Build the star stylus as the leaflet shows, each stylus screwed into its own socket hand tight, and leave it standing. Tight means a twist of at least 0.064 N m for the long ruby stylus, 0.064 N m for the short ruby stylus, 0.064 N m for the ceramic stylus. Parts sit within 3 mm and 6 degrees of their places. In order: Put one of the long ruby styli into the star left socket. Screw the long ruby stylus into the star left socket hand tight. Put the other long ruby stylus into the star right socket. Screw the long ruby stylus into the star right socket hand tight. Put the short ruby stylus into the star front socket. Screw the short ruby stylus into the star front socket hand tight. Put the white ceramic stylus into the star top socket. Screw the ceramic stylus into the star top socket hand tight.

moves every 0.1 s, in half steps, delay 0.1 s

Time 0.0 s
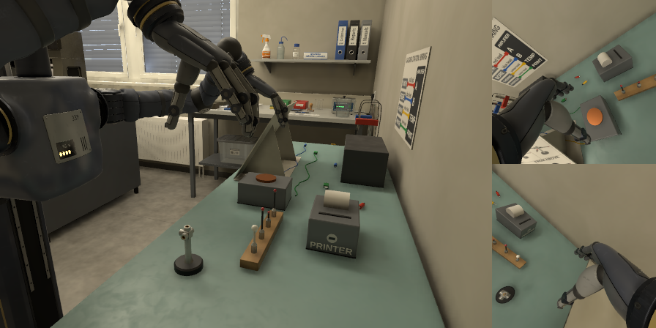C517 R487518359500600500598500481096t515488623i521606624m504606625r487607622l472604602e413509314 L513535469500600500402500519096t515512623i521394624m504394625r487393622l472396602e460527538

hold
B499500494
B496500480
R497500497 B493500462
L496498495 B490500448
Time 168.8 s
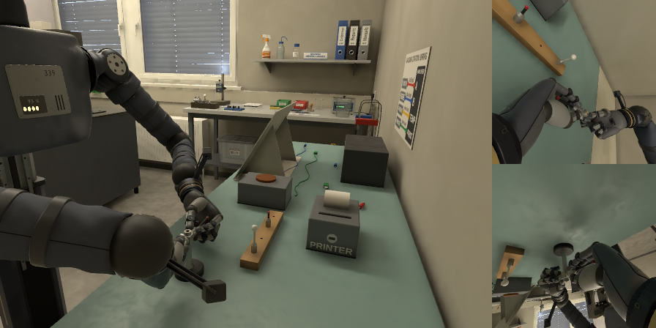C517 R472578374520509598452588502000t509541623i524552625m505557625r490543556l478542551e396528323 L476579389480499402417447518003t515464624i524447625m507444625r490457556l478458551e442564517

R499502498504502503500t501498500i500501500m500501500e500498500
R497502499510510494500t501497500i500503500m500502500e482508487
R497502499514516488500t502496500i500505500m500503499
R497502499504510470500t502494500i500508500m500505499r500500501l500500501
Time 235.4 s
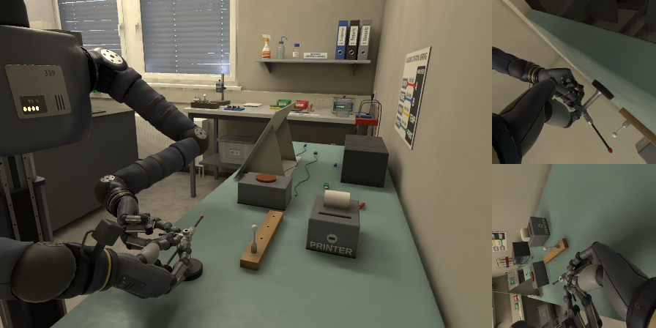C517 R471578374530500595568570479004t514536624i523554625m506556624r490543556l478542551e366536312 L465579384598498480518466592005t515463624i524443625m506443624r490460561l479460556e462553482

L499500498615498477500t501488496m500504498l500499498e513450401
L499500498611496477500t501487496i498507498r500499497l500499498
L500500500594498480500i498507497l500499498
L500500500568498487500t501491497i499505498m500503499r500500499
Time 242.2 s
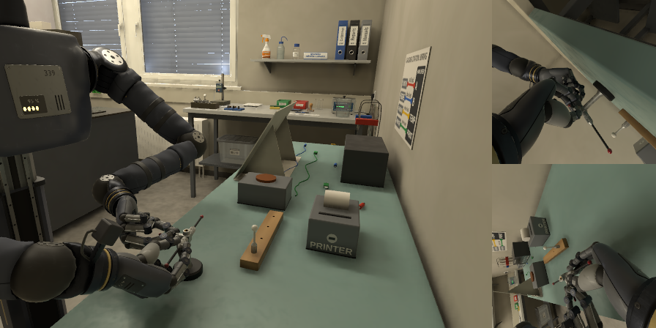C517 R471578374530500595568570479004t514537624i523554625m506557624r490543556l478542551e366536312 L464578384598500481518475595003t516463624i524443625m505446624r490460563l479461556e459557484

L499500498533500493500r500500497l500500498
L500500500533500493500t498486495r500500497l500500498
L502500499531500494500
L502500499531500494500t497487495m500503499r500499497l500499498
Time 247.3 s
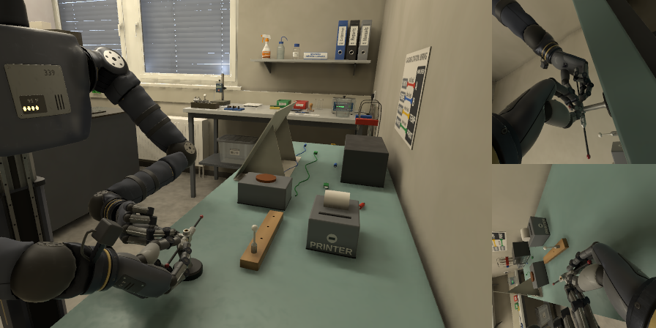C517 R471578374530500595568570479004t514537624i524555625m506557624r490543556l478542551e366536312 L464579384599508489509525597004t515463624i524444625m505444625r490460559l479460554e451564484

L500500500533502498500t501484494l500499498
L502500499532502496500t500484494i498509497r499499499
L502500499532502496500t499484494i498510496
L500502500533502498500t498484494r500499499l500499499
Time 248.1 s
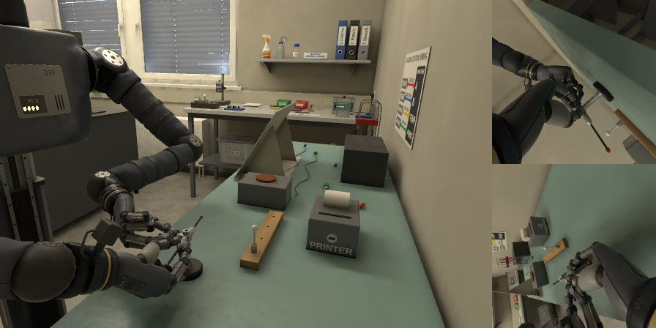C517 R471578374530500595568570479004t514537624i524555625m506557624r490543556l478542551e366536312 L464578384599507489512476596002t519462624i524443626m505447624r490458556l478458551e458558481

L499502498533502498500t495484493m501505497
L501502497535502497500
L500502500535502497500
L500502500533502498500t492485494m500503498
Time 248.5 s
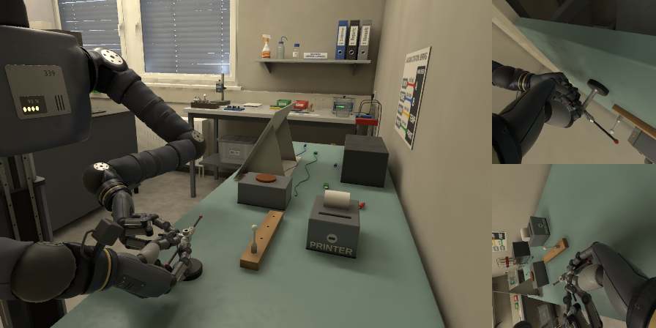C517 R471578374530500595568570479004t514537624i524555625m506557624r490543556l478542551e366536312 L465578384599507489513453587000t520461623i525444625m505448624r489457556l478458551e460555476

L500504500533502498500
L500504500530500497500t495490496i497509497m500502499
L500504500518500499500t497497499i499503499m501500500
L500504500506502499500t500502500i500499500m500499500
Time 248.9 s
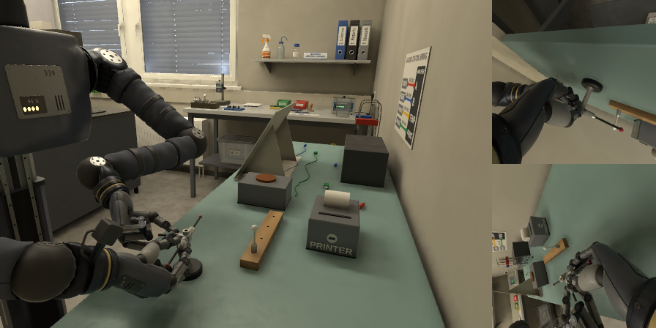C517 R471578374530500595568570479004t514537624i524555625m506557624r490543556l478542551e366536312 L465578384599507489513433573000t521460623i525443625m505449623r489457556l478458551e461552471

L501504502498508492500t499503500i500498500m500496500
L500506504490514487500t499504500i500496500m500495501e510492522
L499504503473512492500t499504500i500495500m500494501
L501504502458506503500t496506501i500495500m501489502r500500503l500502504
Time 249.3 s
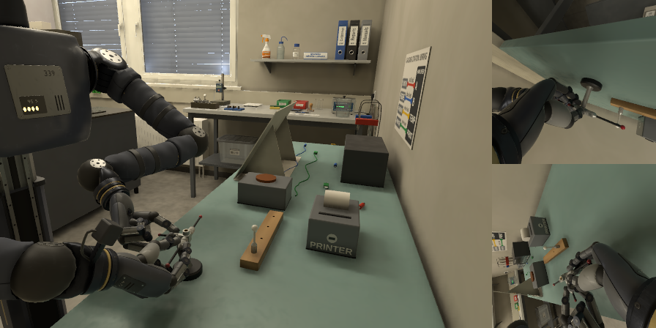C517 R471578374530500595568570479004t514537624i524555625m506557624r490543556l478542551e366536312 L464578384599501483513432572004t522463623i525441625m505447623r489457556l478458551e463551473

L501502502446502510500t495505501i499497500m501489501r500501503l500501503
L502500499441500513500t495504501m501493501r500502507l501502506
L502502499439500514500t497502501m501498501r500501503l500500503e481524536
L502500499442500512500l500500503
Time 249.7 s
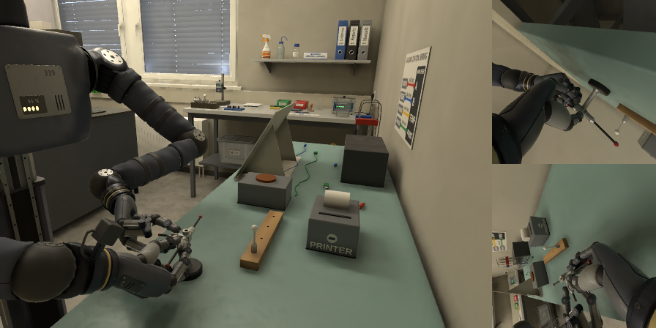C517 R471578374530500595568570479004t514537624i524555625m506557624r490543556l478542551e366536312 L464579384598500481518464592018t517469624i524436625m506435625r490459560l478460554e460556482

L500500500454502508500t499500500m500501500r500500502l500500502
L500502500468502504500t499500500
L502502499483500503500
L502500499r500500502l501500501
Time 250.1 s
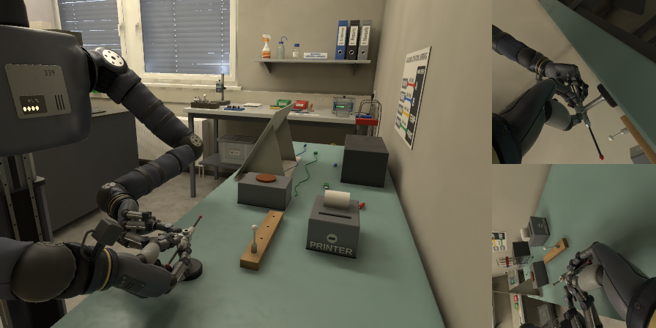C517 R471578374530500595568570479004t514537624i524555625m506557624r490543556l478542551e366536312 L464579384598499481519500598019t516470624i524436625m506436625r490459563l478460558e456560487

Lr500500502
hold
L501500502501502502500r500500501l500501501
L501498502503508510500
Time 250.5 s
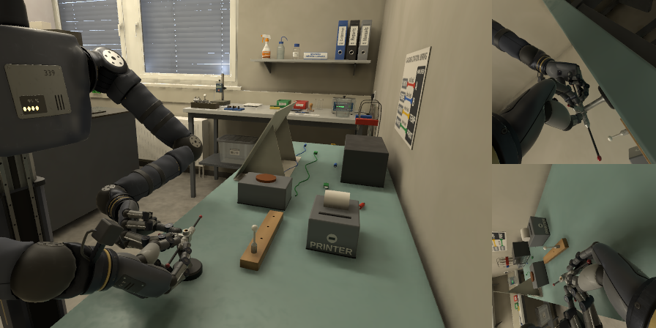C517 R471578374530500595568570479004t514537624i524555625m506557624r490543556l478542551e366536312 L464579384598499481519502598019t515470624i524436625m506436625r490459565l479460559e456560487

L500496500503512517500t500496500i500504500m500504500
L500498500502508512500t500495500i500505500m500505500l501500500
Lt500495500i500505500m500505500
Lt500496500i500506500m500505500
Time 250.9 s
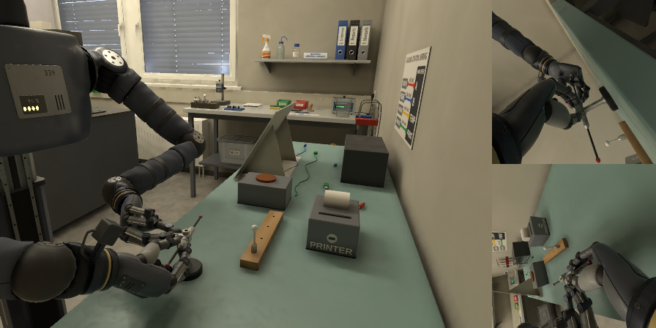C517 R471578374530500595568570479004t514537624i524555625m506557624r490543556l478542551e366536312 L464579384597508475525502597011t515467624i524440626m506440625r490459566l479461560e458558490

Lt500496500i500505500m500505500
Lt500499500i500506500m500505500
Lt500496499i499503499m500501499
Lt501487495i498506497m500504497r500500498l500500498
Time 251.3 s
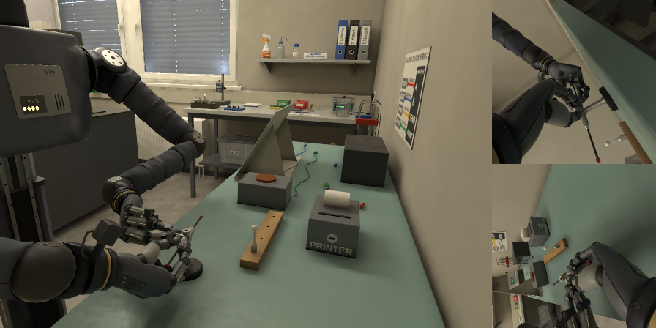C517 R471578374530500595568570479004t514537624i524555625m506557624r490543556l478542551e366536312 L464579384596508475525502597006t515466625i525444626m506444626r490459566l479461559e458558490

Lt502479492i497508496m499507495r500500497
Lt502478491i498510496m499509495l501500497
R499506498 Lr500500497
Li498511496m500509496r500500497l501499498
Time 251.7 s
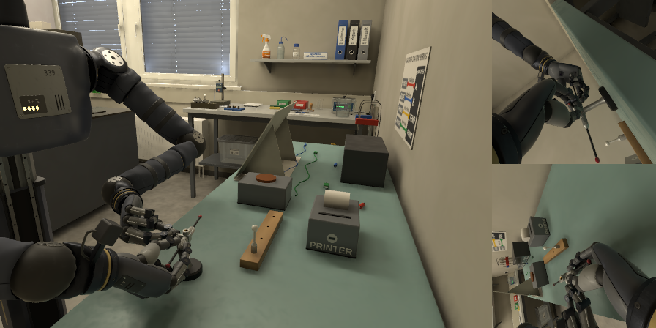C517 R471578374530500595568570479004t514537624i524555625m506557624r490543556l478542551e366536312 L464579384597508475525502597003t515462624i524444625m505444624r490460563l479461557e458558490

L499500498503502501500t502481493l500500498
L499500498508502498500r500500497l500500498
L500500500514502497500
L500500500522502494500r500499497l500499498e516484487
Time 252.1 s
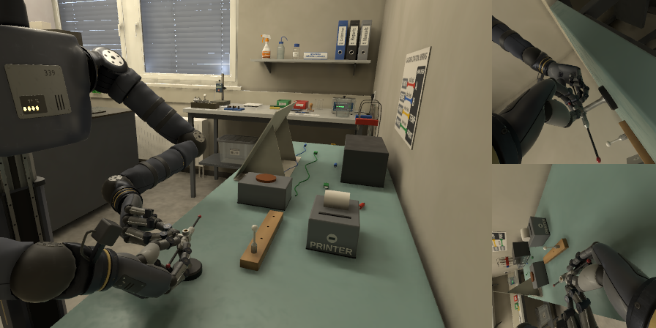C517 R471578374530500595568570479004t514537624i524555625m506557624r490543556l478542551e366536312 L464579384596508475526498597002t515462624i525444626m506445624r490460560l479460554e458557490

L500500500530502492500
L499500498532502491500
L499502498532502491500i497512495m500507497r500499498l500499498
L500502500532502491500
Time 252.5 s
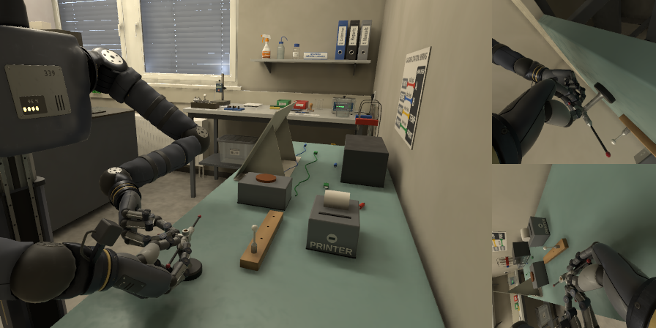C517 R471578374530500595568570479004t514537624i524555625m506557624r490543556l478542551e366536312 L464578384596508475526476593002t517462624i525444626m506446624r490459557l478459553e462554487

L500502500533504493500
Rt501513496i499494498m500496499 L500502500533504493500
L500502500532502491500t497482492i496512495m500504497r500499500e513476470
L500502500532502491500
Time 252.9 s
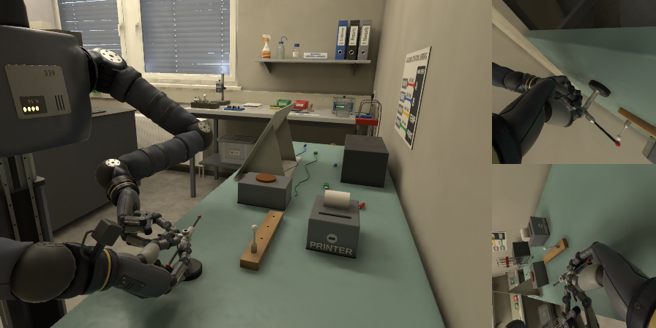C517 R471578374530500595568570479004t514537624i524554625m506557624r490543556l478542551e366536312 L464578384596508474526452584001t519461624i525444626m505447624r490458556l478459551e465550482

L500502500532502491500
L499502498532502491500t495483493m501503499
L499502498533502493500
L500502500533502493500t493483493i497515494
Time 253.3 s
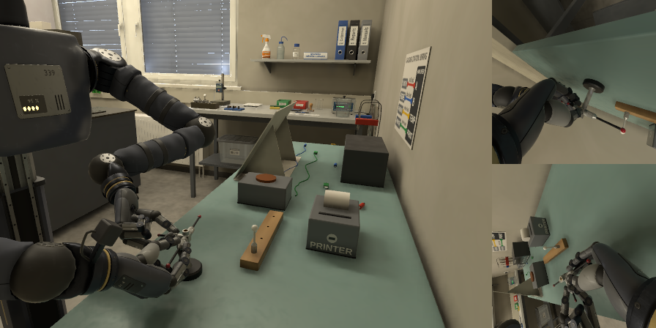C517 R471578374530500595568570479004t514537624i524554625m506556625r490543556l478542551e366536312 L464578384596508475524432569000t520461623i524443626m506448623r490457556l478459551e467545476

L500502500532502491500
L500502500532502491500t491483493m500500499
L500502500530502492500t495488496i497511496
L501502502519502496500t497496499i499504499m500499500
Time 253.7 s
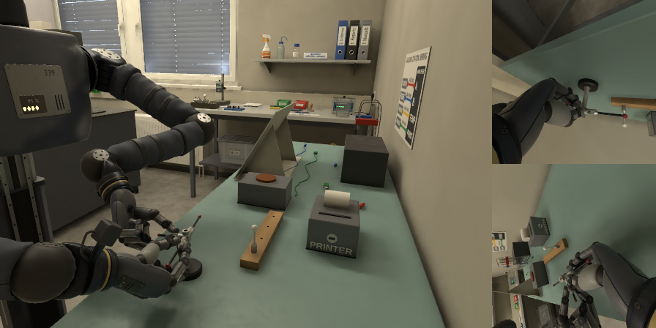C517 R471578374530500595568570479004t514537624i524554625m506556625r490543556l478542551e366536312 L464578384596508475520416550000t521460623i524443626m506450623r490457556l478459551e468541469

L500504500505498497500t499501500i500499500
L500504500497490490500t499503500i500498500m500497501
L499506498491482484500t498504500i500497500m500495501e484514472
L500504500476486493500t498504500i500496500m500493501
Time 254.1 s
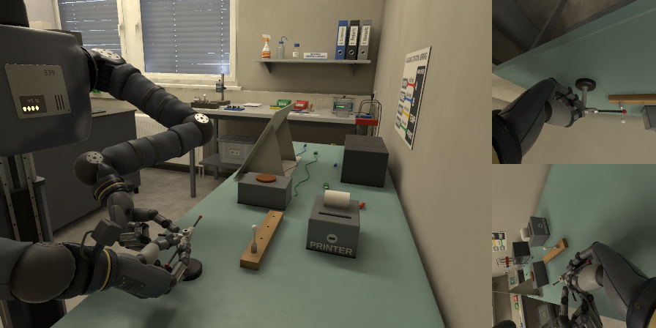C517 R471578374530500595568570479004t514536624i524554625m506556625r490543556l478542551e366536312 L464578383598503479513413548002t522463624i524441626m505450623r490457556l478459551e467541465

L501504502455494505500t496508500i500494499m501487502r500500503l500500503
L504502503427498513500t495507500i499496499m501487501r500501504l500501503
L503500501406500516500t496504500i499498499m501491501r500502507l501502506e490542577
L500500500395502517500t497500501m500498501
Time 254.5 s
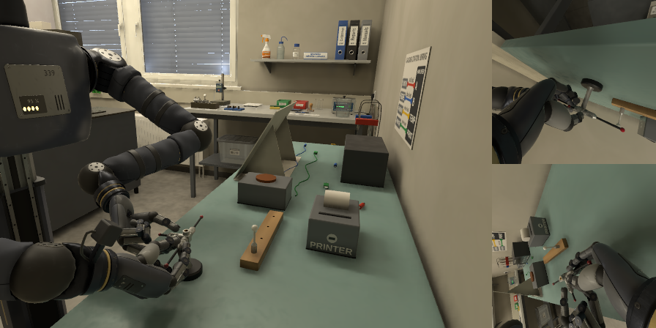C517 R471578374530500595568570479004t514536624i524554625m506556624r490543556l478542551e366536312 L464579384599500484513441580020t517471624i524435625m506436624r490458559l478459554e465547470

L500500500395502517500i500501500r499499503l500500503e471548560
L500500500395502517500r500500502l500500502
L500500500400502517500r500500502l500500502e460544515
L500502500428502511500r500501502
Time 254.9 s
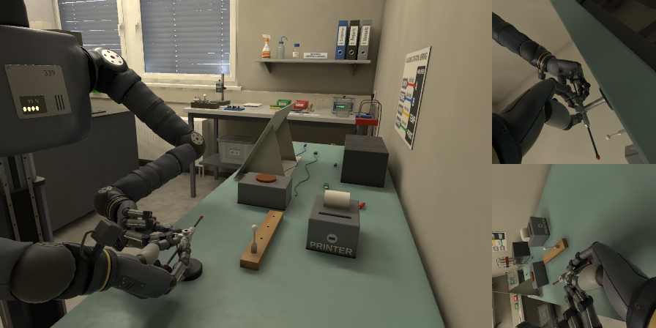C517 R471578374530500595568570479004t514536624i524554625m506556624r490543556l478542551e366536312 L464579384599501484516517597019t515470625i524436625m506436625r490459564l478460558e459557482

L501500497459502505500
L501500497481500504500
hold
hold
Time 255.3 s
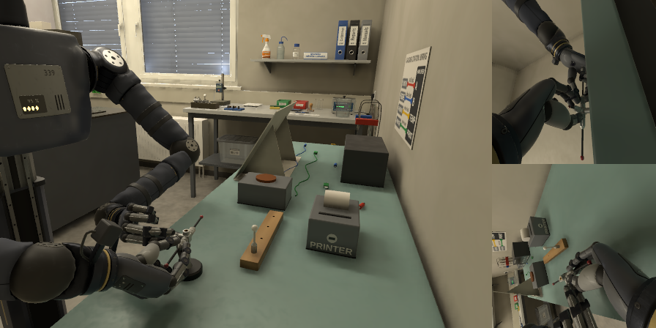C517 R471578374530500595568570479004t514536624i524554625m506556624r490543556l478542551e366536312 L464579384599500483515544589018t515470625i524436625m506436625r490459565l478461559e454562482

L503500501502502512500
L502498499504504523500t500494500i500503500m500504500
L502496499503504517500i500504500m500505500
Lt500494500i500504500m500505500
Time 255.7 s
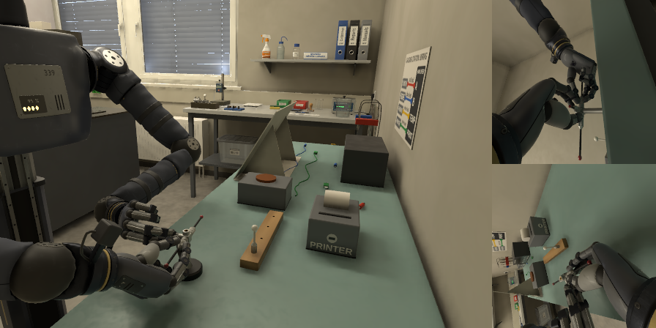C517 R471578374530500595568570479004t514536624i524554625m506556624r490543556l478542551e366536312 L464579383598511481512544589014t515467625i524438625m506438626r490459565l478461559e455561484

Lt500499499i500505500m500505500
Li500505500m500505500
Li500505500m500505500
Li500505500
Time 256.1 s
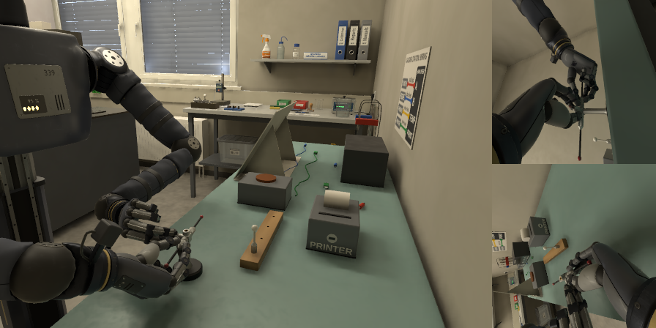C517 R471578374530500595568570479004t514536624i524554625m506556625r490543556l478542551e366536312 L464579383597512481512544589008t515467625i524443625m506444626r490459565l478461559e455561484

Li500502500m500501499
Lt500491497i499503498m500504497
Lt501483494i498506497m500508496r500500497l501500497
Lt501484495
L500500500503500501500r500500497
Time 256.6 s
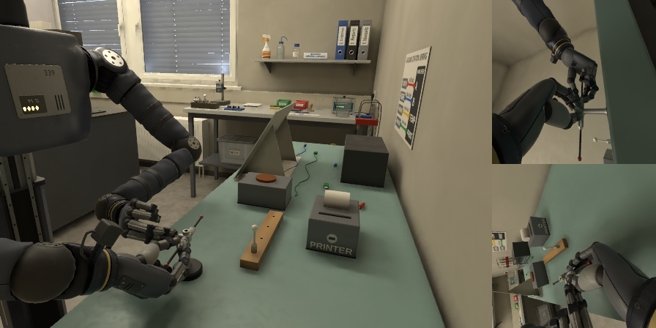C517 R471578374530500595568570479004t514536624i524554625m506556624r490543556l478542551e366536312 L464579383597511481512544589005t516465624i524445625m506445625r490459565l478461559e455561484

Lr500500497l501499498
L500502500506500499500l501499498
L500502500514502497500r500500497l500500498
L500502500523504496500m499508496r500499497l500500498
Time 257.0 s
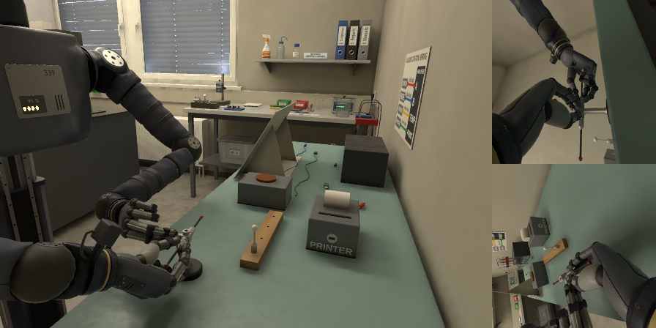C517 R471578374530500595568570479004t514536624i524554625m506556625r490543556l478542551e366536312 L464579383598511481513542590005t516465624i523445625m507445625r490459561l479460555e455561484

L500502500529504495500e519480501
L500502500534504495500t500485495i499507497r500499497l500499498
L500500500534504495500t499484494i498508497m499508496l500499498
L500502500531504494500t499482493i498509496m499509495r500499498
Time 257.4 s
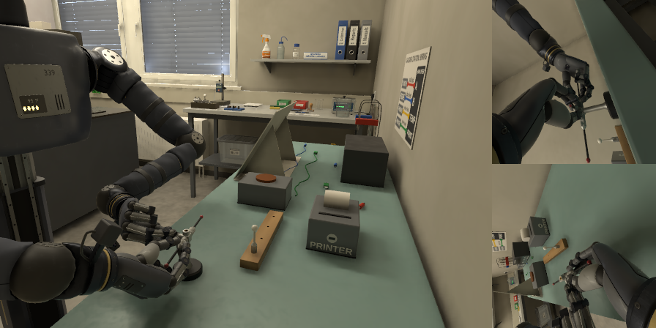C517 R471578374530500595568570479004t514536624i524554625m506556624r490543556l478542551e366536312 L464578384597511481517521596004t517465624i524445625m506446625r490459558l479460553e459557485

L500502500531504494500t498481492i498510496l500499499
L500500500533504493500t498481493r500499499
L500500500533504493500e518476483
L499500498533502493500t497483493
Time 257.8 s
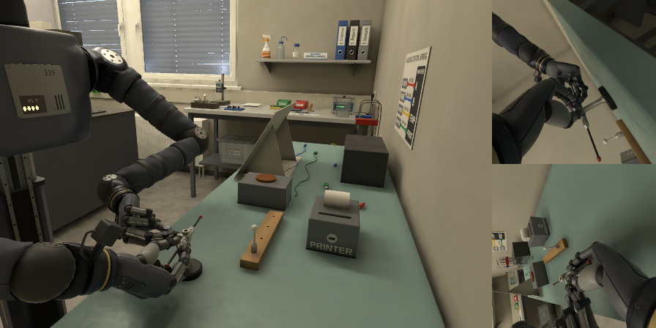C517 R471578374530500595568570479004t514536624i524554625m506556624r490543556l478542551e366536312 L464579384597511480520496598002t518463623i524445625m505446625r490458556l478458551e462553484

L499500498532502496500
L499500498532504496500t495483493
L500500500533504493500
Ri499496498m500496497 L500500500533504493500t493484494i497511496m501507497
